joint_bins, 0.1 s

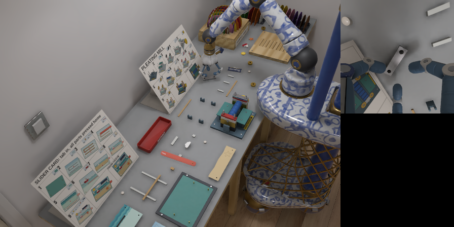R joints 19 47 24 100 -27 39 -111, 538 -13 42, -1 1 -100, -65 76 1, 44, tips 0 -30 133, 26 15 133, -26 15 132. Torso joints 580. Base. Camera -139 1261 1290, 42 -54 -73, -84 -53 -9

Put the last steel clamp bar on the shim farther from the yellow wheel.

126 132 126 127 126 125 129 79 128 128 128 128 128 128 128 128 128 128 128 128 128
